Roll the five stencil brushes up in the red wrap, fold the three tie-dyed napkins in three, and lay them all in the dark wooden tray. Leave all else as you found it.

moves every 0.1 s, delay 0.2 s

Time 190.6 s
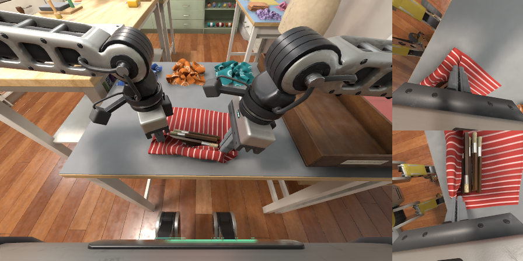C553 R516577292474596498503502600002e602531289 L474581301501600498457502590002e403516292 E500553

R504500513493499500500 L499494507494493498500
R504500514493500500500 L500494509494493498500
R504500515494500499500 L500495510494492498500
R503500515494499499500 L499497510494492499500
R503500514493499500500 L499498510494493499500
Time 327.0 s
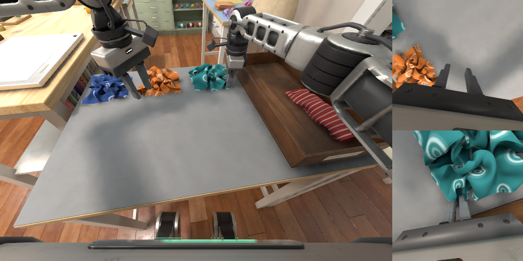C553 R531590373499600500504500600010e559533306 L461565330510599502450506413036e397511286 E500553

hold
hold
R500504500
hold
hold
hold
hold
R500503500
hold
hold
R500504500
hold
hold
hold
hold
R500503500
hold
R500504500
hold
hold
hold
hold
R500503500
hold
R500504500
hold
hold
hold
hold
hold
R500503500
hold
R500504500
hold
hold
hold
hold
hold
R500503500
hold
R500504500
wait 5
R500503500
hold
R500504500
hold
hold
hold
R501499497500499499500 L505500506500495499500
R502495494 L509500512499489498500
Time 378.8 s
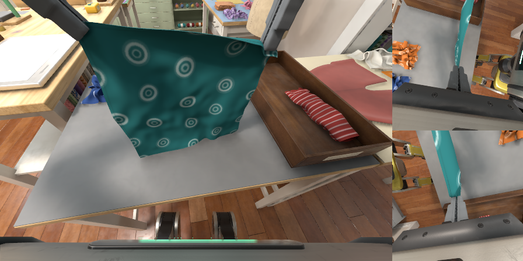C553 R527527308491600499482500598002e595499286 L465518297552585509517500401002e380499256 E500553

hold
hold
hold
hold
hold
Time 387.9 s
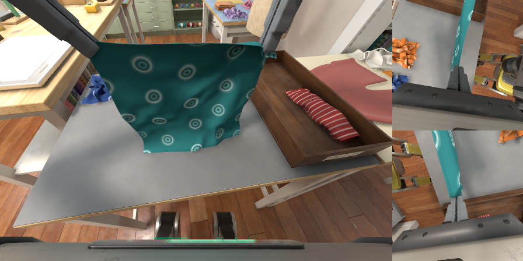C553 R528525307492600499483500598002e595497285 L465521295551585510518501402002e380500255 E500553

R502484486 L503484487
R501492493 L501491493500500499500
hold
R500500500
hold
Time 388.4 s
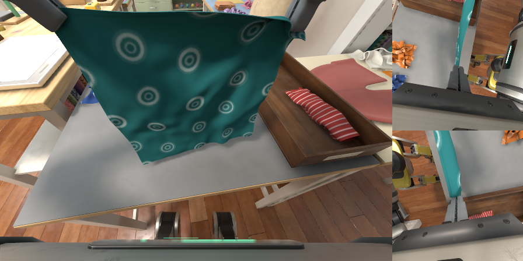C553 R529518300492600499483500598002e596492280 L466513289552585510518500402002e380498253 E500553

hold
hold
hold
hold
hold
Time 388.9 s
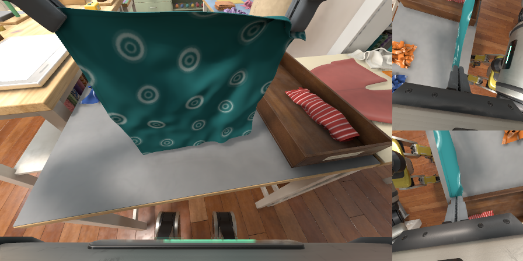C553 R529518300492600498483500598002e596492280 L466513289552585510518500402002e380498253 E500553

hold
hold
hold
hold
hold
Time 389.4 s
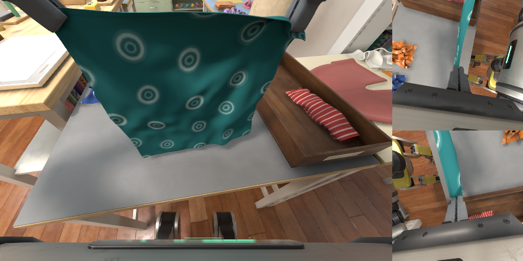C553 R529518300492600498483500598002e596492280 L466513289552585510518500402002e380498253 E500553

hold
hold
hold
hold
hold
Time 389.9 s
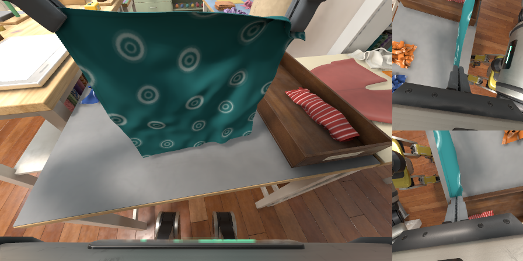C553 R529518300492600498483500598002e596492280 L466513289552585510518500402002e380498253 E500553

hold
hold
hold
hold
hold
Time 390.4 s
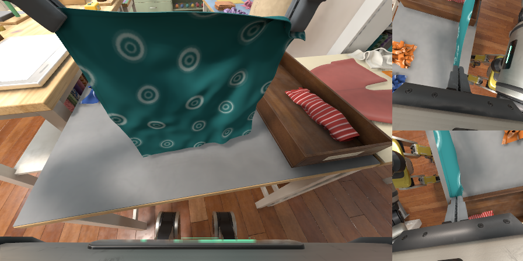C553 R529518300492600498483500598002e596492280 L466513289552585510518500402002e380498253 E500553

hold
R499502505 L499502505
R498504510 L498504510
R497506514 L498505514
R497506515500500501500 L498505515
R498507517 L497507516
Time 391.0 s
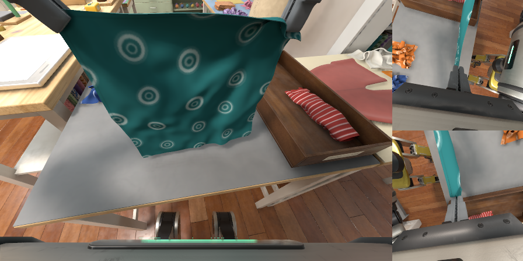C553 R528519303492600498483500598002e595493282 L466515292552585510518500402002e380498255 E500553

R497509517 L497508517
R497510518 L497509518
R497511518 L497510518
R497513519 L497512519500500501500
R496514520 L496513520e503500506
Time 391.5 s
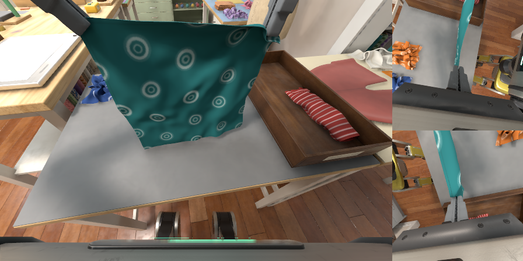C553 R527524313491600498483500598002e592496286 L464519301552585509518500402002e381500258 E500553

R496515520 L496514520e503500506
R497516520 L496515520500500501500
R497517520501500500500 L497517520
R497518520 L497518521500500501500
R496519521e492505507 L496518520500500501500
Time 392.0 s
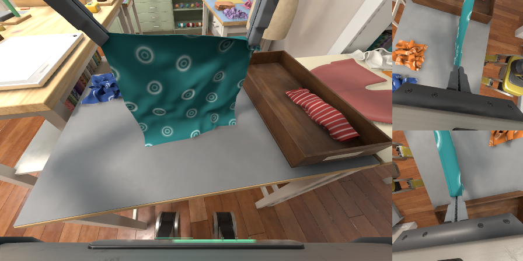C553 R525532324491600498483500598002e589500291 L462527312551586509518500402002e382501263 E500553

R496520522500500499500 L496519521500500501500
R496520521 L496520521500500501500
R496521521 L496521521500500501500
R497520520501500500500 L497520520500500501500
R497520520501500499500 L497520520
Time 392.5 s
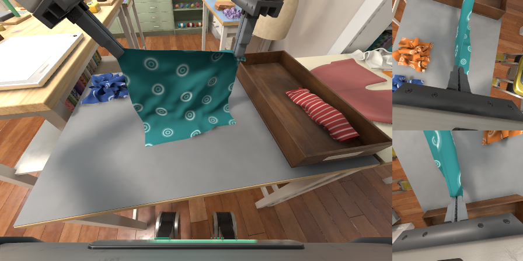C553 R523543335492600498483500598002e583504295 L460538324549587509517500402002e384504269 E500553

R497520520 L496520520500500501500
R496519520 L496519521500500502500e508501511
R496519521501500499500 L496518522
R496519521 L496518521500499501500
R496518520501500499500 L496519520500499501500
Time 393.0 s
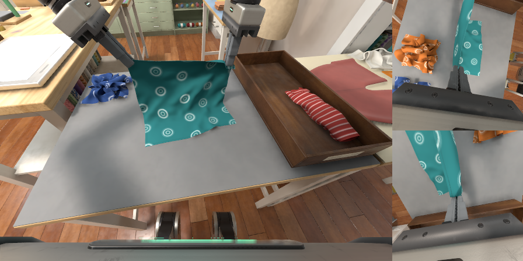C553 R521554347493600499483500598002e576510300 L458548336547588508517500401002e388506275 E500553

R497519517500500498500 L497519518500500501500
R498519513 L498519513500500501500
R498519510501500499500 L499519508500500501500
R499519506502500499500 L500519504501499502500
R500519503503500498500 L500520501503498502500
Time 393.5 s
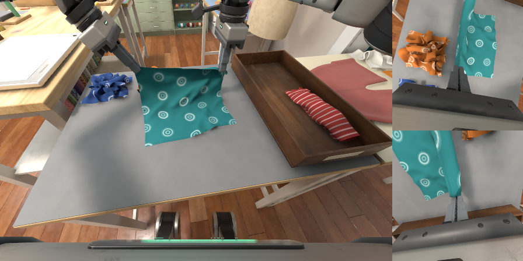C553 R519565356496600499483500598002e569515303 L456559345545589508518500402002e392510281 E500553

R500519501503500498500 L500520499504498501500
R500518500503500499500 L499519499504498501500e496502497
R501515498503500499500 L501518496504498502500
R501512494502500500500 L502516492504498502500
R501511490502500501500 L502515487505498502500
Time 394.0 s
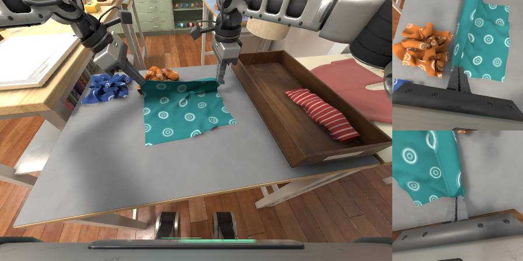C553 R519575357499600504482496598002e571519304 L456570345542589515521507402002e390512280 E500553

R502511488502500500500 L502514484505497502500
R503510487502500500500 L503512482504497501500
R503509486502500501500 L503512481504498501500
R502508486503500501500 L503513480505498502500
R502508486503500500500 L503513481505498502500
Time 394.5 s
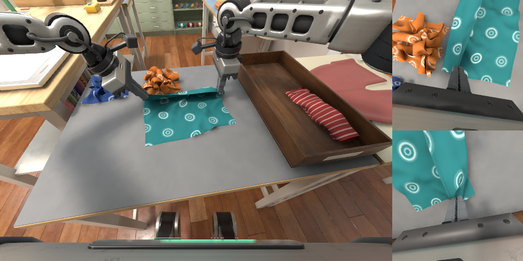C553 R520582351498600508482492598002e578521302 L458578337538589525525516404002e385513275 E500553

R502508488503500500500 L503512483504498502500
R502507490503500501500 L503509486504498502500e495508496
R501504494 L502504492e496507497
hold
L500500500500500500500
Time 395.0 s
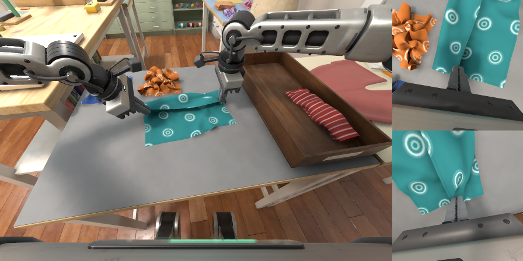C553 R521586345497599514482486597002e584522300 L459584328534588533528525407002e383515272 E500553

hold
hold
hold
R498495506499499499500 L499498504499500500500
R497490512498498499500 L498494508498501500500
R496486516498497499500 L498491510498501500500
